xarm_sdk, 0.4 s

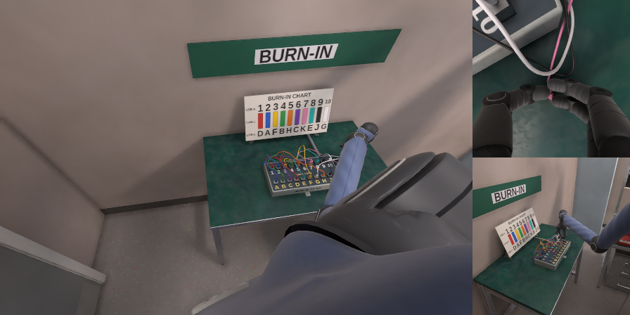R 365 -963 9, 0 0 -100, 56 -83 0, 0, tips 0 -13 159, 15 3 159, -15 12 159. Base. Head -35 50. Camera 117 -54 955, 52 -36 -77, -57 -82 0
arm.set_servo_cartesian([365.3, -963.2, 9.0, -179.9, -0.3, 33.9])
arm.set_gripper_position(0)
arm.move_thumb(0.0, -13.4, 158.8)
arm.move_index(15.2, 3.2, 159.2)
arm.move_middle(-15.2, 11.7, 159.2)
base.move(0.0, 0.0, 0.0)
head.move(-34.9, 50.1)

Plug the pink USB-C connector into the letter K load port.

arm.set_servo_cartesian([348.4, -970.1, 9.1, -179.9, 0.0, 25.1])
arm.move_thumb(0.0, -10.5, 157.0)
arm.move_index(15.2, 2.2, 158.6)
arm.move_middle(-15.2, 9.7, 158.5)
base.move(-0.1, 0.0, 0.0)
head.move(-34.8, 50.0)
